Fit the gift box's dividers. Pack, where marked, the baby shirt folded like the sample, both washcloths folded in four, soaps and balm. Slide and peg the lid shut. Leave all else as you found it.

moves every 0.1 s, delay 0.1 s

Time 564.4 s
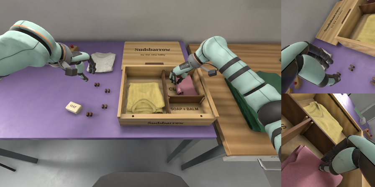C554 R541615348499600500400499500000t512531605i517542605m506544606e595580286 L453583330500600500465500406025t513480605i518442605m503442605e380553274 E500545

R497507498
R498505498
hold
R500500499
hold
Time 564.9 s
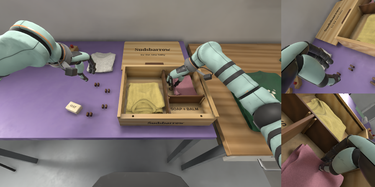C554 R539620348499600500400499500000t512531605i517542605m506544606e594582285 L453583330500600500465500406025t513480605i518442605m503442605e380553274 E500545

hold
R500498497500501502500
R500498495500502504500
R500499494500502505500
R500499494501502505500
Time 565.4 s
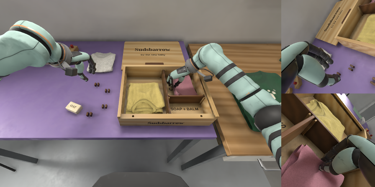C554 R539620347495600500400495502000t512531605i517542605m506544606e595584283 L453583330500600500465500406025t513480605i518442605m503442605e380553274 E500545

R500498496500501504500
R500498498
R500499499500500500500
hold
hold
hold
